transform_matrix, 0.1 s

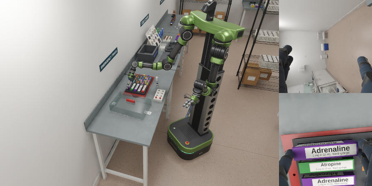R 620 -425 67, 14 -14 -98, -71 -71 0, 125, tips 0 -72 145, 12 69 146, -12 69 147. L 529 430 318, 86 40 -33, -31 -11 -94, 126, tips 0 75 145, 12 -74 147, -12 -74 147. Base. Camera 1336 1284 1364, -35 -71 -61, -89 45 -2
right matrix: 0.693 -0.707 0.138 0.620 -0.694 -0.707 -0.137 -0.425 0.194 -0.001 -0.981 0.067; gripper: 0.125; thumb: 0.000 -0.072 0.145; index: 0.012 0.069 0.146; middle: -0.012 0.069 0.147
left matrix: 0.411 -0.308 0.858 0.529 -0.911 -0.111 0.397 0.430 -0.028 -0.945 -0.327 0.318; gripper: 0.126; thumb: 0.000 0.075 0.145; index: 0.012 -0.074 0.147; middle: -0.012 -0.074 0.147
base: 0.000 0.000 0.000

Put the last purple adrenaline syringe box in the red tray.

right matrix: 0.693 -0.708 0.138 0.619 -0.694 -0.707 -0.137 -0.426 0.194 -0.001 -0.981 0.060; gripper: 0.110; thumb: 0.000 -0.063 0.149; index: 0.012 0.060 0.148; middle: -0.012 0.062 0.149
left matrix: 0.411 -0.309 0.858 0.528 -0.911 -0.112 0.397 0.430 -0.027 -0.945 -0.327 0.318
